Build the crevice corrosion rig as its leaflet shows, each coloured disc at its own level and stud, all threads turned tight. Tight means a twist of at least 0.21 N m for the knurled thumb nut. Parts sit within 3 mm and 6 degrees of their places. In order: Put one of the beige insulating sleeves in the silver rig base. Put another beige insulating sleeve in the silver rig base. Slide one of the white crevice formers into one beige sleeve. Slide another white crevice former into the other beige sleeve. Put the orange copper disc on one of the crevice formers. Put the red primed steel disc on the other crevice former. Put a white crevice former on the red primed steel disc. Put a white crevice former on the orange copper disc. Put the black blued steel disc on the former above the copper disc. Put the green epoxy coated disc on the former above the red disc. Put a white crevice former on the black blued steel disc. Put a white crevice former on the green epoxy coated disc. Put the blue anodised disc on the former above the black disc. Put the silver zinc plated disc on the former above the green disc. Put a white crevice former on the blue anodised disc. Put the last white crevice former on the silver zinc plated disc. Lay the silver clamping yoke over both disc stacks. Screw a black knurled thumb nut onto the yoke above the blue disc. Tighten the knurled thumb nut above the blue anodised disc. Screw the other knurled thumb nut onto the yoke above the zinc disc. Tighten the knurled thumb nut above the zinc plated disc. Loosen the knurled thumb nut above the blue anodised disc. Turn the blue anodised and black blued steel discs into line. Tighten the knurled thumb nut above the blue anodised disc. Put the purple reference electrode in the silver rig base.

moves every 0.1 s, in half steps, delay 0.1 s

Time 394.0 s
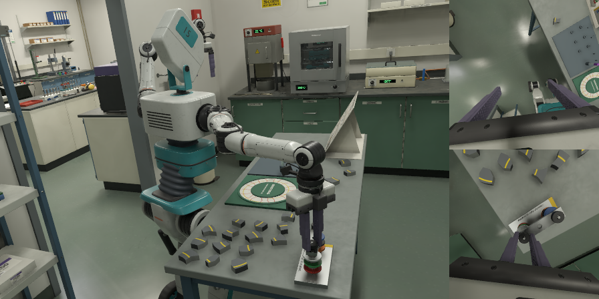C519 R542650461500600500587500549029e493584518 L464564749500600500572500431128e400523721

R502500501500500500500
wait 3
R502500501500548500500
R502500501500596500500
R502500501500612500500e502502501
R502500501500614500500
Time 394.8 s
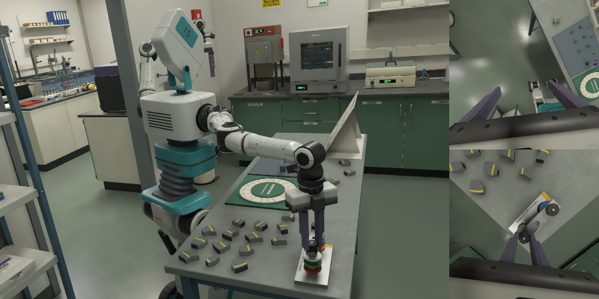C519 R542650461500600500599500515028e494584518 L464564749500600500572500431128e400523721

R502500501500614500500
R502500501500614500500
R502500501500614500500e497508501
R502500501500612500500
R502500501500612500500
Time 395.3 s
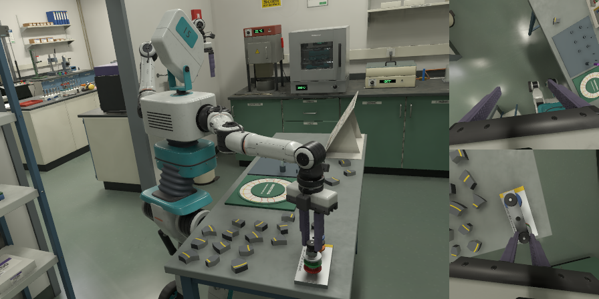C519 R542650461500600500550500414028e494585518 L465564749500600500572500431128e400523721

R502500501500614500500
R502500501500614500500
R502500501500614500500
R502500501500614500500
R502500501500614500500
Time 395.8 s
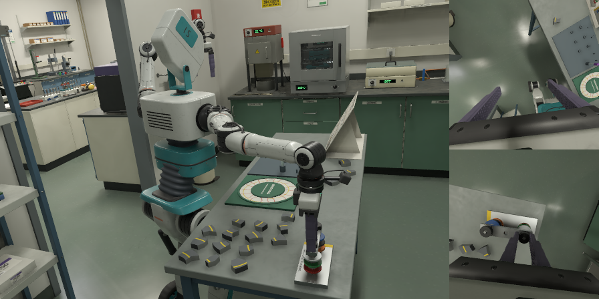C519 R542650461500600501447500415028e494584518 L464564749500600500572500431128e400523721

R502500501500614500500e497502501
R502500501500608500500
R502500501499580502500
R502500501499552502500
R502500501500540500500
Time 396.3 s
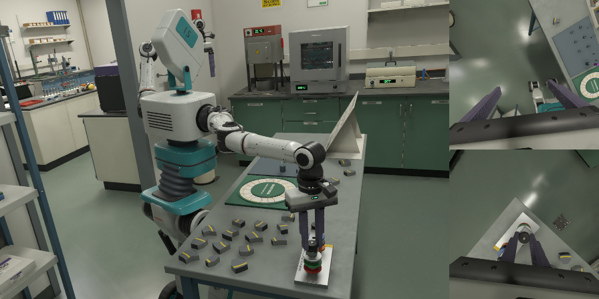C519 R542650461500600501400500490028e494584518 L464564749500600500572500431128e400523721

R502500501500538500500
R502500501500538500500
R502500501500542500500e500504500
R502500501500568500500
R502500501500592500500
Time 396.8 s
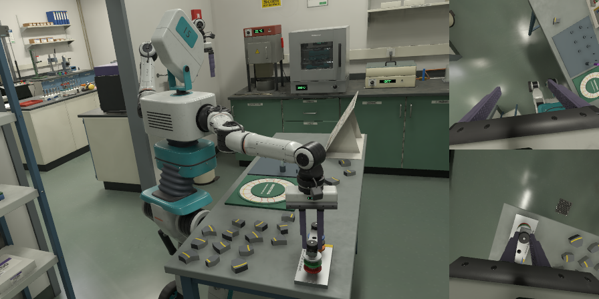C519 R542650461500600501405500531028e494584518 L464564749500600500572500431128e400523721

R502500501499578502500
R502500501499552502500
R502500501500540500500
R502500501500538500500e497504501
R502500501500538500500
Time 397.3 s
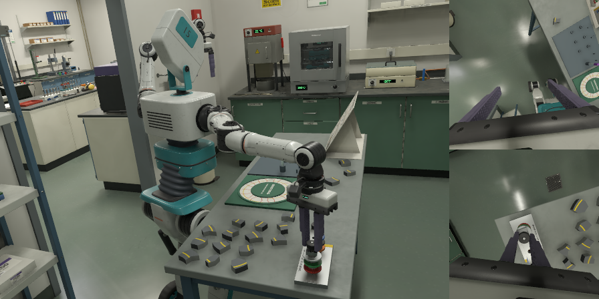C519 R542650461500600500437500577028e494583518 L464564749500600500572500431128e400523721

R502500501500542500500
R502500501500568500500
R502500501500598500500
R502500501500612500500e499504502
R502500501500606500510
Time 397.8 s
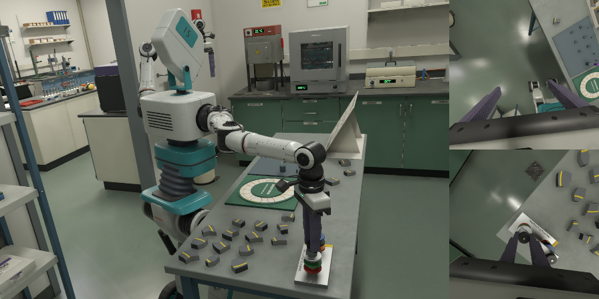C519 R542650461500600500492500600028e494583518 L464564749500600500572500431128e400523721

R502500501500568500500
R502500501498530499500
R502500501498512499500
R496500499500508500500
R498500499500510500500
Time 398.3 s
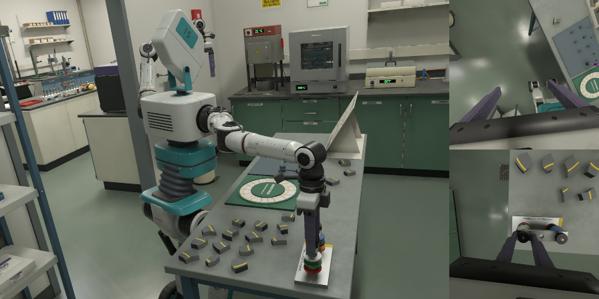C519 R543650461500600500546500589038e493584518 L465564749500600500572500431128e400523721

R500500500500508500500
R500500500500504500500
hold
hold
R500500500500452500500
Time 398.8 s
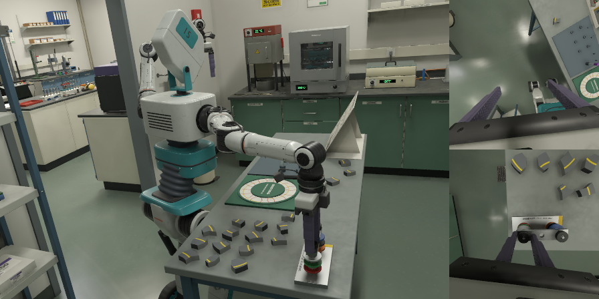C519 R543650461500600500551500586038e493584518 L465564749500600500572500431128e400523721

R500500500500404500500
R498500499500388500500
R498500499500386500500
R500500500500386500500e503508497
R500500500500388500500
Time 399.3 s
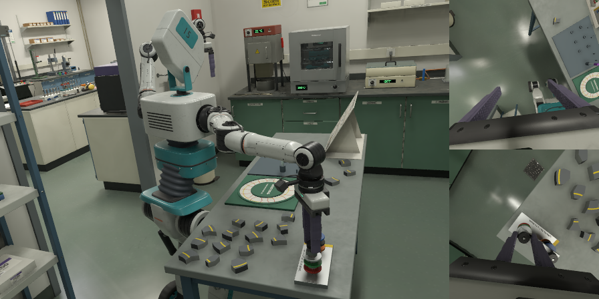C519 R542650461500600500474500597038e493583518 L464564749500600500572500431128e400523721

R502502501500386500500
R500500500499386502500
R500498500500386500500
R500500500500386500500
R499500497500388500500
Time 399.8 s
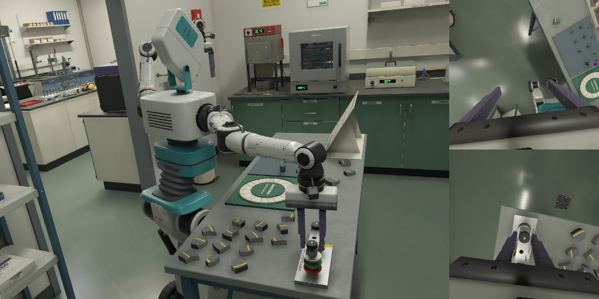C519 R543650461500600500401500511038e494584518 L465564749500600500572500431128e399522721

R501500498500388500500e499506502
R502500501500386500500
R500500500500386500500
R500500500500386500500
R500500500500388500500
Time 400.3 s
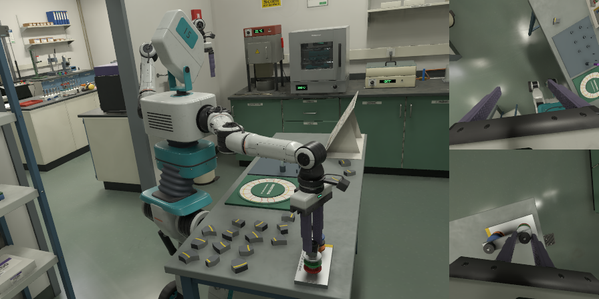C519 R543650461500600500435500424038e494584518 L465564749500600500572500431128e400523721

R500500500500388500500
R500500500500386500500
R500500500500386500500
R500500500500386500500e501508498
R500500500502386501500
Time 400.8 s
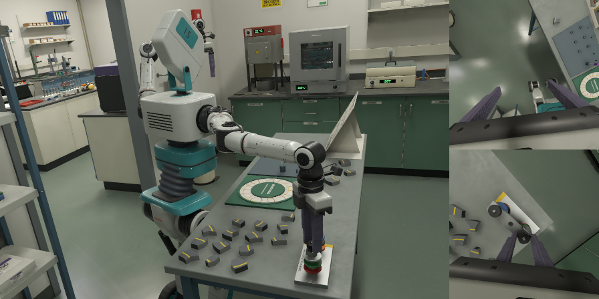C519 R543650461500600500538500407038e493584518 L465564749500600500572500431128e400523721

R500500500502388501500
R500500500500388500500
R500500500500386500500
R500500500500386500500
R500500500500392500480
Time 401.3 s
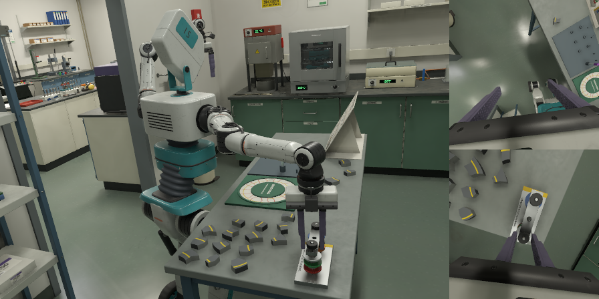C519 R543650461500600501600500501038e494584518 L464564749500600500572500431128e400523721

R500500500500424500500
R500500500500458500500
R500500500499480502500
hold
hold
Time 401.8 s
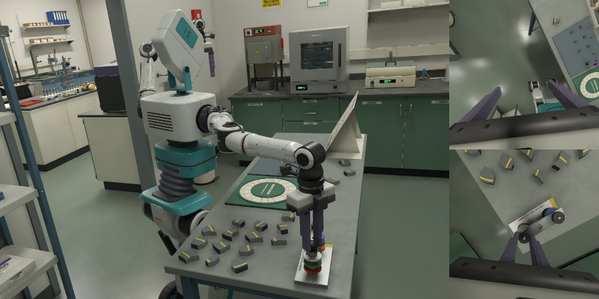C519 R542650461500600500587500550028e494584518 L464564749500600500572500431128e400523721

hold
hold
R502500501500550500500e497506501
R502500501498598499500
R502500501498614499500
R502500501500616500500
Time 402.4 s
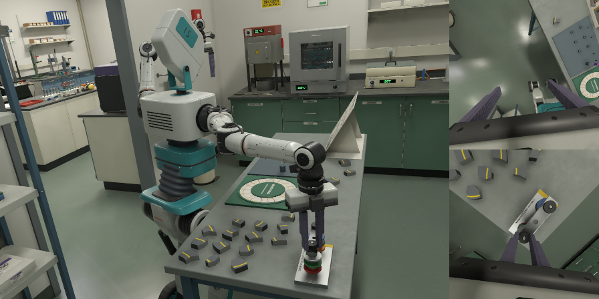C519 R542650461500600500600500505028e494585518 L464564749500600500572500431128e400523721

R502500501500614500500
R502500501500610500500e499504502
R502500501500594500500
R502500501500576500500
R502500501500568500500
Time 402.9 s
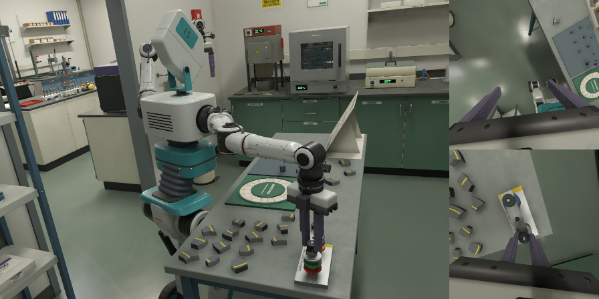C519 R542650461500600500553500415028e494585518 L464564749500600500572500431128e400523721

R502500501500566500500
R502500501500566500500
R502500501500566500500
R502500501500566500500
R502500501500566500500e500504500
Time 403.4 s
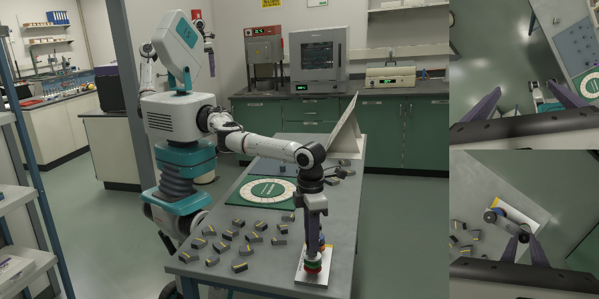C519 R542650461500600500500500400028e494584518 L464564749500600500572500431128e400523721

R502500501500566500500
R502500501500568500500
R502500501500568500500
R502500501500568500500
R502500501500568500500
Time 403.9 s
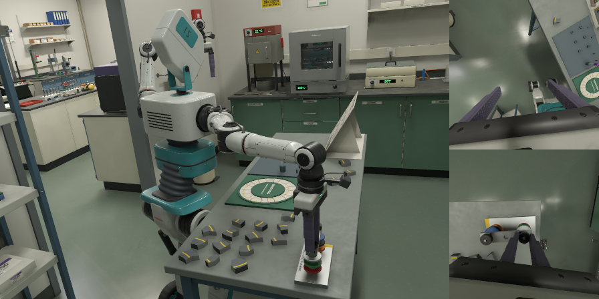C519 R542650461499600501442500419028e494584518 L464564749500600500572500431128e400523721

R502500501500564500500
R502500501500550500500e497506501
R501500503500534500500
R500500500500490500500
hold
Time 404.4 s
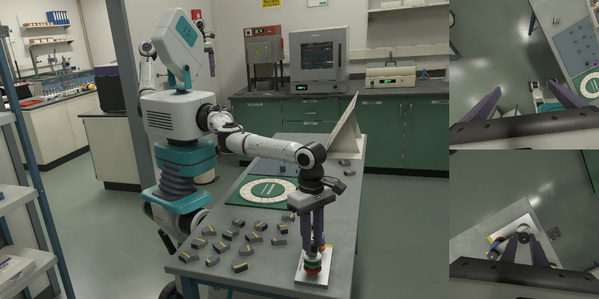C519 R542650461499600500417500445029e494584518 L464564749500600500572500431128e399522721

R500500500500492500500
hold
hold
R500500500500522500500
R500500500500544500500
R500500500500556500500
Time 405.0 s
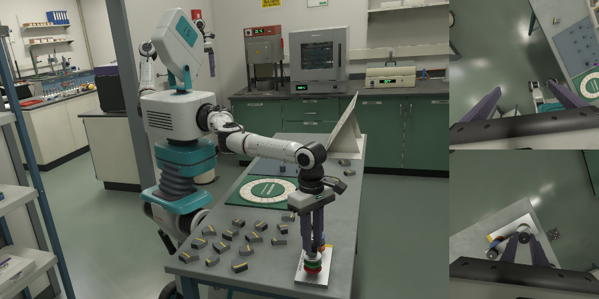C519 R542650461499600500411500455029e494584518 L464564749500600500572500431128e399522721

R500500500500556500500
R502500501500554500500
R502500501500550500500
R502500501500534500500
hold
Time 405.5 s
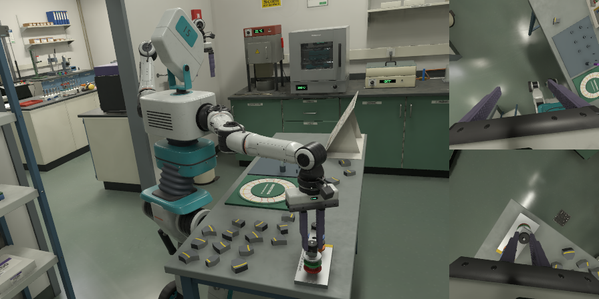C519 R542650461499600501400499497028e495584518 L464564749500600500572500431128e399522721

hold
R502500501500524500500
R502500501500542500500
R502500501498530499500
hold
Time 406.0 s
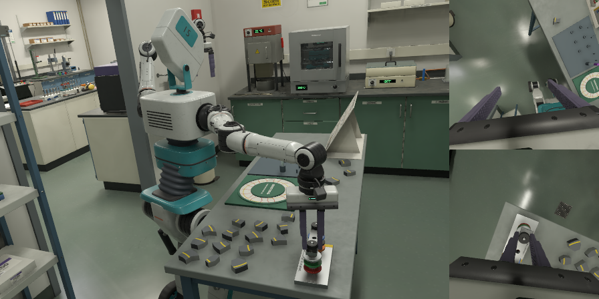C519 R542650461499600501401499516029e495584518 L464564749500600500572500431128e399522721

R502500501500504500500
hold
hold
R502500501501500498513
hold
hold
